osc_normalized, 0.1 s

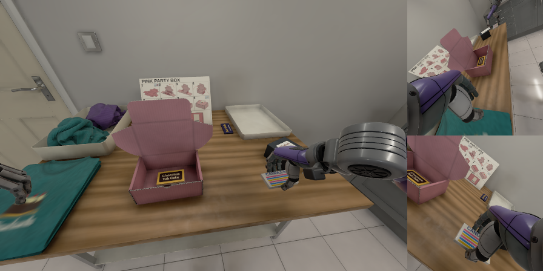R 417 -264 124, 0 0 -100, 100 9 0, 44, tips 15 15 124, 21 74 125, 4 74 126, -12 74 122. L 394 395 172, 0 0 -100, -59 81 0, 30, tips 15 -24 125, 21 -70 125, 4 -69 126, -12 -70 122. Base. Camera 191 -12 463, 80 -11 -59, -13 -99 0

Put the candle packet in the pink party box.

[0.044, 0.138, 0.002, 0.001, 0.001, -0.008, 0.38, 0.000, 0.000, 0.000, 0.000, 0.000, 0.000, 0.000, 0.000, 0.000, 0.000, 0.000, 0.000, 0.000, 0.000, 0.000, 0.000, 0.000, 0.000, 0.37, 0.000, 0.000, 0.000, 0.000, 0.000, 0.000, 0.000, 0.000, 0.000, 0.000, 0.000, 0.000, 0.000, 0.000, 0.000]
